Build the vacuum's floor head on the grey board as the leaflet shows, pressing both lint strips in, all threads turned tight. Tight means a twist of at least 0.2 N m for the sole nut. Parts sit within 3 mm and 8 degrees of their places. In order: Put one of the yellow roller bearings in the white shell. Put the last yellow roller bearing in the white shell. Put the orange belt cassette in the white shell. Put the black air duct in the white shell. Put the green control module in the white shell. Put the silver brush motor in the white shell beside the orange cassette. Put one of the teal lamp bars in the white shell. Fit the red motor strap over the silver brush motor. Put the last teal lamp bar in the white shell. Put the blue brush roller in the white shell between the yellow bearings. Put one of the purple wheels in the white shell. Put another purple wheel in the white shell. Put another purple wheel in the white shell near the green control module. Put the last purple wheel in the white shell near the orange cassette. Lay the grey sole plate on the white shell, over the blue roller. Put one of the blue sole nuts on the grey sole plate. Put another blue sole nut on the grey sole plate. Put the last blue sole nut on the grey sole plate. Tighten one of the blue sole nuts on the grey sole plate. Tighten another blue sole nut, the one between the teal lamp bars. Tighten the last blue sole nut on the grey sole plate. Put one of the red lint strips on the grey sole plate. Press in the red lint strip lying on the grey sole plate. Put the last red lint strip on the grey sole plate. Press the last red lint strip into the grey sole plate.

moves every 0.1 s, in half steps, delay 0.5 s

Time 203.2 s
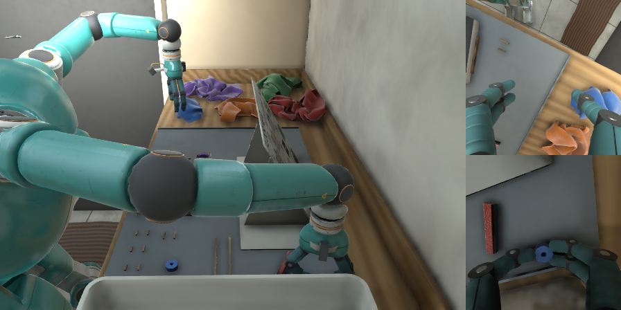C529 R543645383500600500598500478017t500482629i512516630m488515631e479568351 L452616554500600500461500592090t500554646i512448647m488447647e381559580

R409478476500408502500e435482441
R406494488500406502500
R407498504502406502500
R414500529501408504500
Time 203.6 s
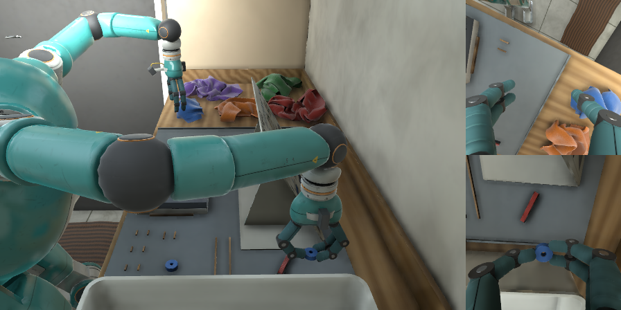C529 R535625381501600500598500522016t500482629i512515631m488515631e473559344 L452616554500600500461500592090t500554646i512448647m488447647e381559580

R425502551499408504500
R440502571500406502500
R454502582502408502500
R465500589502408502500e544500534
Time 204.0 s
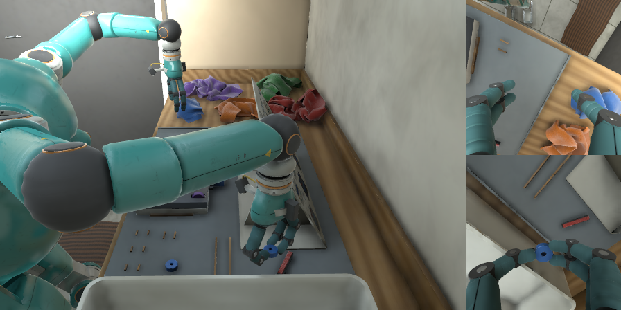C529 R515621377501600500560499580016t500482629i512515631m488515631e459555331 L452616554500600500461500592090t500554646i512448647m488447647e381559580

R472500590500408502500e552496544
R476500593500406502500
R476502593502406502500
R476502593502408500500
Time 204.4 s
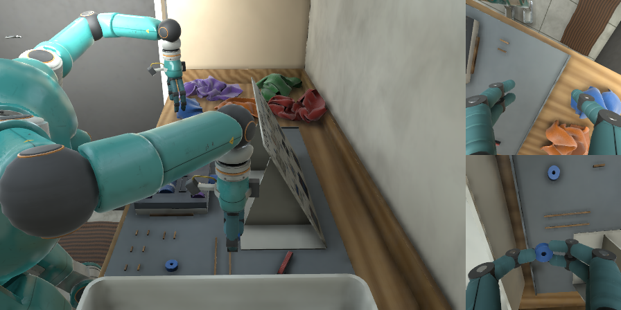C529 R500621388501600500494500600016t500482629i512515631m488515631e455554328 L452616554500600500461500592090t500554646i512448647m488447647e381559580

R476500593502408500500t500504499i500495497m500495497e553502569
R476500593500408500500e550500572
R476500593500408500500e547502578
R476502591502408500500
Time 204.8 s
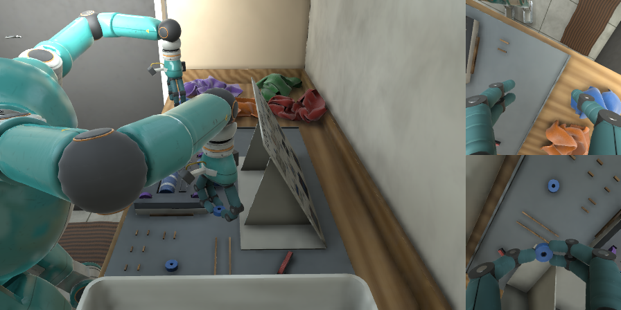C529 R493621408500600499430500571016t500482629i512515631m488515631e465554337 L452616554500600500461500592090t500554646i512448647m488447647e381559580

R478502591502408500500
R477512589500410500500
R478518583500416500500
R483528570502428500500e518518567
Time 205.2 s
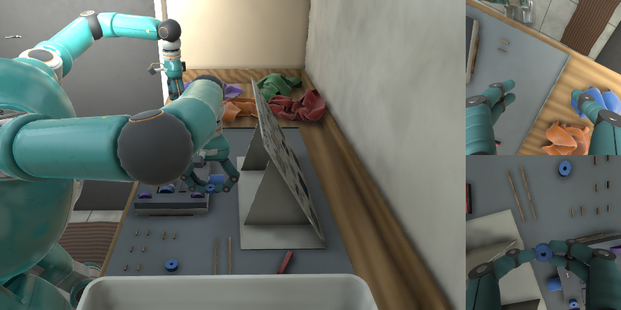C529 R487621428500600499400500509016t500481629i512515631m488515631e477555353 L452616554500600500461500592090t500554646i512448647m488447647e381559580

R486538554502440500500
R492542529500462500500
R496540509500484500500
R500526502
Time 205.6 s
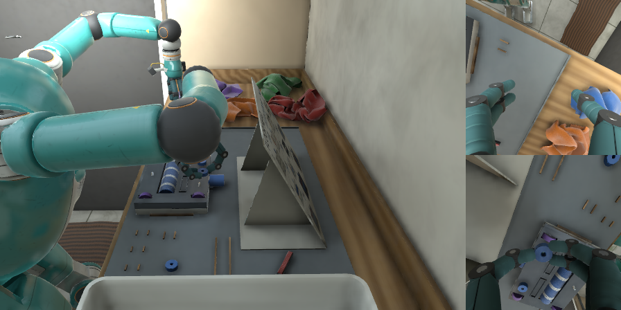C529 R481623448500600499418500443016t500481629i512515631m488515631e485558372 L452616554500600500461500592090t500554646i512448647m488447647e381559580

R498516500
R500510500
R500506500
R500504500
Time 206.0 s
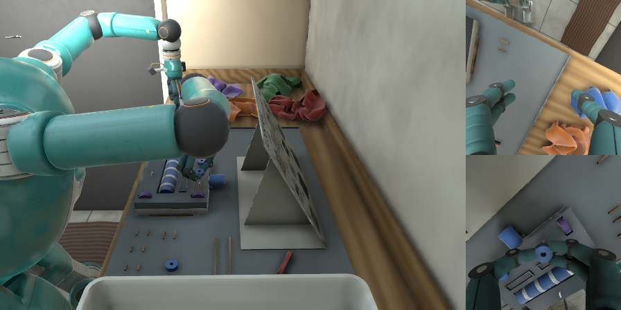C529 R479631458500600499444499417016t500481629i512515631m488515631e488563384 L452616554500600500461500592090t500554646i512448647m488447647e381559580

hold
hold
hold
hold
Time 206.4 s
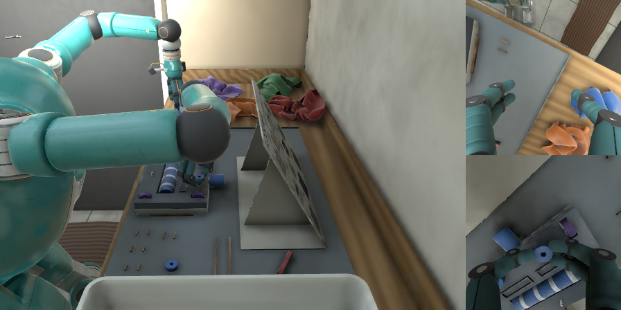C529 R479634458500600500445500417016t500481629i512515631m488515631e488565385 L452616554500600500461500592090t500554646i512448647m488447647e381559580

R500502500500494500500
R498502498500488500500
R498504498500480500500
R500506500500474500500
R500508500500464500500
R500508500500456500500
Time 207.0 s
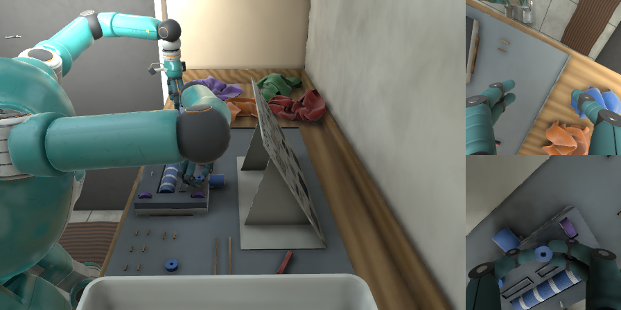C529 R478634458500600500445500417016t500481629i512515631m488515631e488566385 L452616554500600500461500592090t500554646i512448647m488447647e381559580

R500508500500454500500e501502504
R500506500500454500500e500498500
R500504500500462500500
R502502500500472500500
